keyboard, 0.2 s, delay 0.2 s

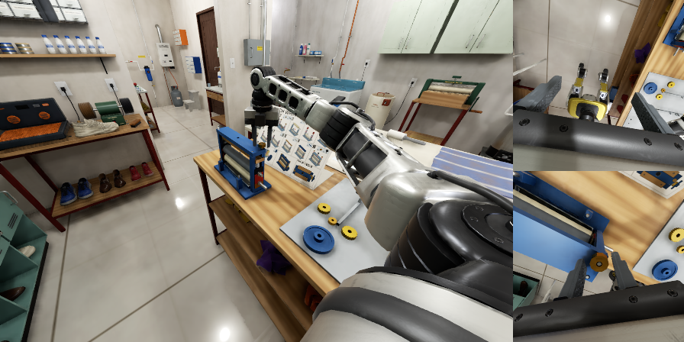R 19 268 573, 0 100 -1, 98 0 -21, 40. L -245 -36 180, 0 100 0, 77 0 64, 110. Base. Head -40 34. Camera 495, 0 56 83, 100 0 0

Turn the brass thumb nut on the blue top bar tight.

R> q24
